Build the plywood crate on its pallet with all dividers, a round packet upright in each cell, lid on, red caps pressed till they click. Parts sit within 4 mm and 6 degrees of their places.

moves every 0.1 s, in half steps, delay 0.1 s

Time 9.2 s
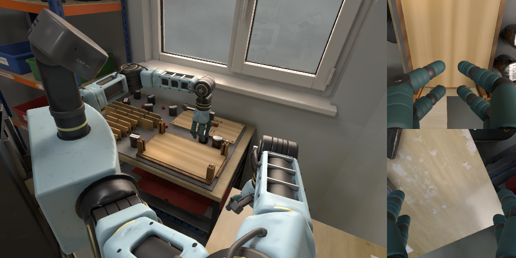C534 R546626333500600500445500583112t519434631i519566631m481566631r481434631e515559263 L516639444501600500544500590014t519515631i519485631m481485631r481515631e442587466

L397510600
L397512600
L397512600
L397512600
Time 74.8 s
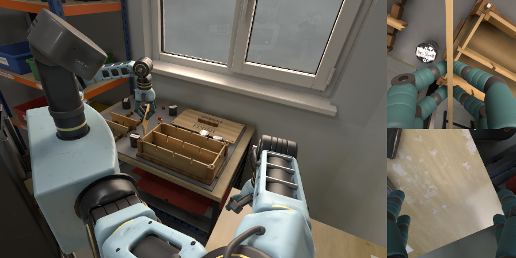C534 R546626333500600500445500583112t519434631i519566631m481566631r481434631e515559264 L459632466499600500600501499000t519506630i519491630m481491631r481506631e385595469

L585498478500548500500
L583498477499548498500
L576502478501544497500
L556512482501534497500
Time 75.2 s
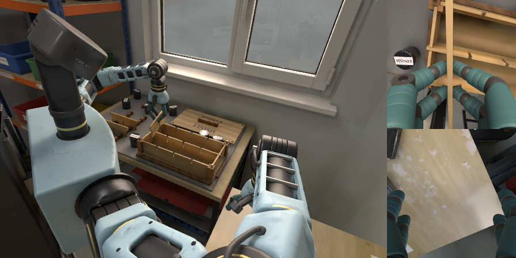C534 R546626333500600500445500583112t519434631i519566631m481566631r481434631e515558264 L473632463499600500596501471000t519506630i519491630m481491631r481506631e401597473

L535524489501522497500
L515524494
L505514497
L501504497500502500500t500474483i500540467m500540466
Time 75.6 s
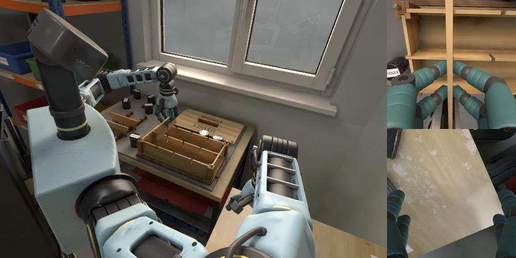C534 R546626333500600500445500583112t519434631i519566631m481566631r481434631e515559264 L481635461500600500590500456000t519506630i519491630m481491631r481506631e408599474

L499500498
hold
hold
L495510496506500499500
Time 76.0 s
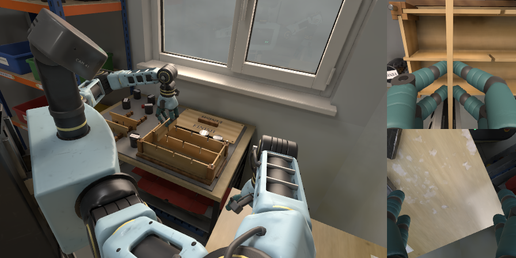C534 R546626333500600500445500583112t519434631i519566631m481566631r481434631e515559264 L481636461500600500590500455000t519506630i519491630m481491631r481506631e408600474

L494520492511502499500
L494532492512502498500
L496536493510500497500
L498536496
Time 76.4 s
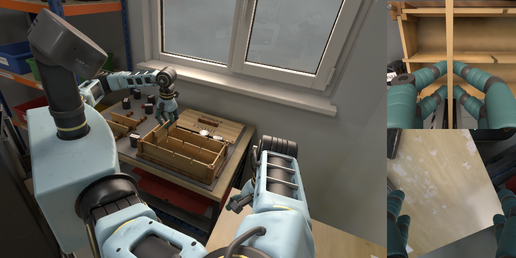C534 R546626333500600500445500583112t519434631i519566631m481566631r481434631e515558264 L481638460500600504589502455000t519506630i519491630m481491631r481506631e408600473

L496534497
L497528499
L497522499
L498516496
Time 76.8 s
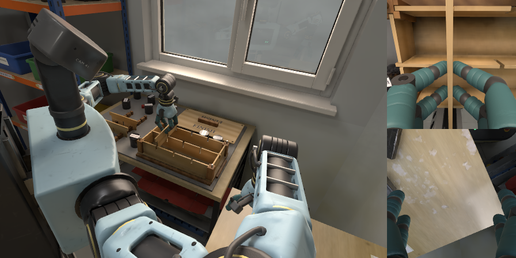C534 R546626333500600500445500583112t519434631i519566631m481566631r481434631e515558264 L481644460501600507589502455000t519506630i519491630m481491631r481506631e407602473

L496512493
L496510493
L496510497498500501500
L498512501495500503500
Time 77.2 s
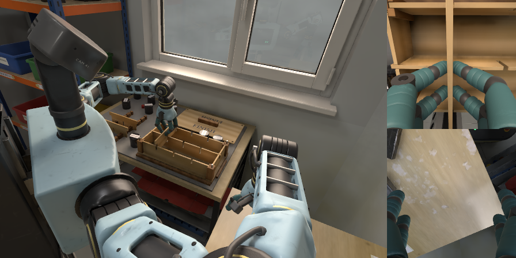C534 R546626333500600500445500583112t519434631i519566631m481566631r481434631e515558264 L481647459501600507589502455000t519506630i519491630m481491630r481506631e406602473

L499512503493500504500
L502514504491500505500
L503518505491500505500
L502522504
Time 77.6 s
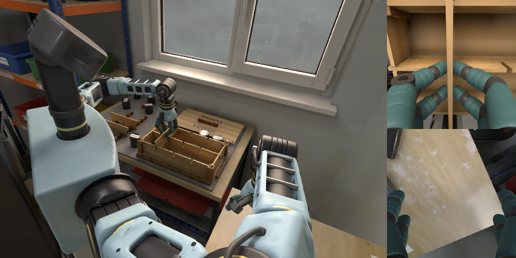C534 R546626333500600500445500583112t519434631i519566631m481566631r481434631e515559264 L481649460499600503589502455000t519506630i519491630m481491630r481506631e407603473

L499528503
L497530499
L497530499
L497526499t500475484
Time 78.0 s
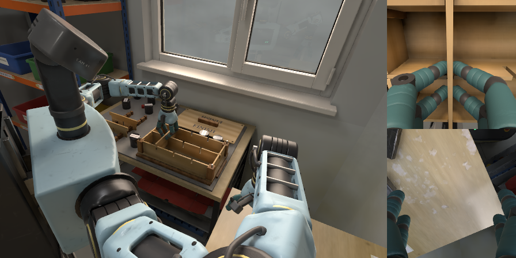C534 R546626333500600500445500583112t519434631i519566631m481566631r481434631e515558264 L481653460498600501589502455000t519506630i519491630m481491630r481506631e407605473

L497520499
hold
hold
hold
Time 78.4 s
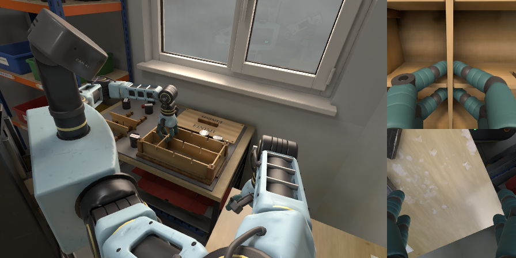C534 R546626333500600500445500583112t519434631i519566631m481566631r481434631e515558264 L481657460498600501589502455000t519506630i519491630m481491630r481506631e407606473

Lt500480489i500532477m500533477r500469478
L500496500t500493497i500512494m500513494r500488494
L500482500t500501500i500499500m500499500r500501500
L497466499t500503500i500497500m500497500r500503500
L490448503500496500500t500505500i500495500m500495500r500505500
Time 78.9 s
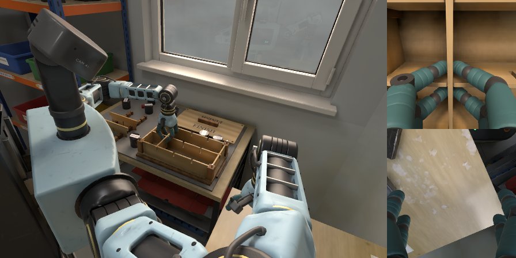C534 R546626333500600500445500583112t519434631i519566631m481566631r481434631e515559264 L481656460498600501589502455003t519508631i519489631m481490631r481508631e407606473

L480440506500488500500t500507500i500494500m500494500r500507500
L460454514500476500500t500507500i500496500m500496500
L443474521500466500500i500499500m500498500
L431492527500458500500t500501500r500501500
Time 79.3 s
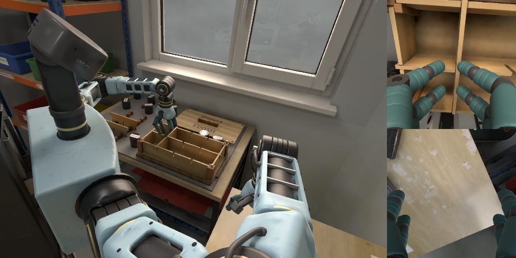C534 R546626333500600500445500583112t519434631i519566631m481566631r481434631e515558264 L477648462498600501593502463015t519515631i519484631m481484631r481515631e404603473

L425498528500454500500
L424502531500454500500
L423504529500452500500
L425504528500452500500
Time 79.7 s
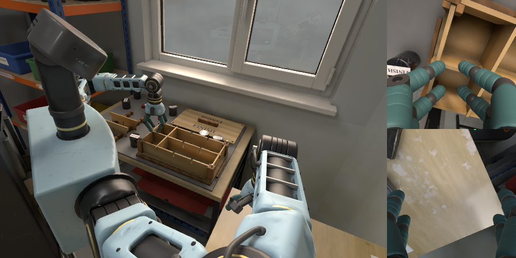C534 R546626333500600500445500583112t519434631i519566631m481566631r481434631e515559264 L465648467498600500599502488015t519516631i519485631m481484631r481515631e391599471

L423502529500452500500
L424502531500454500500
L424502531500454500500
L425502528500454500500
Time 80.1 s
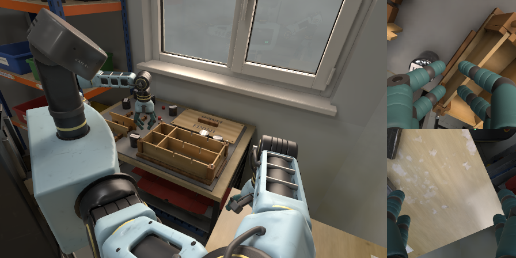C534 R546626333500600500445500583112t519434631i519566631m481566631r481434631e515558264 L453648472499600500599501515015t519516631i519485631m481484631r481515631e378595466

L425502528500452500500
L425502528500452500500e445478456
L423502529500452500500
L423502529500452500500
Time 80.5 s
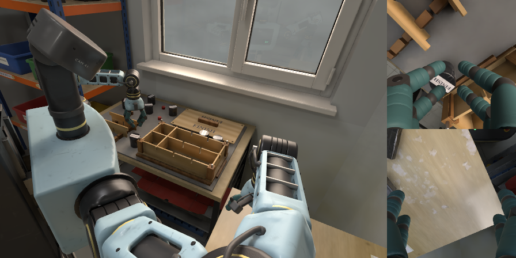C534 R546626333500600500445500583112t519434631i519566631m481566631r481434631e515558264 L440649477500600499591501542015t519516631i519485631m481484631r481515631e368589459

L423502529501454502500
L425502528501454502500
L425502528501452502500
L425504528502452499500
